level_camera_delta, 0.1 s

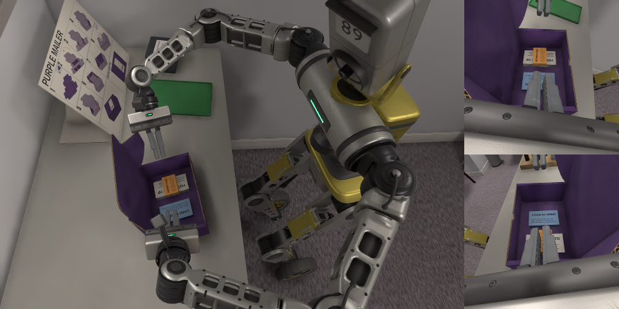R -137 741 472, 31 55 -78, -93 0 -37, 5. L -87 740 296, -15 54 83, 98 1 17, 5. Base. Camera 892, 7 84 54, 100 -8 0

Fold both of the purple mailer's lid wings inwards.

R507502507500501500502 L510502498499498500502 B500500500
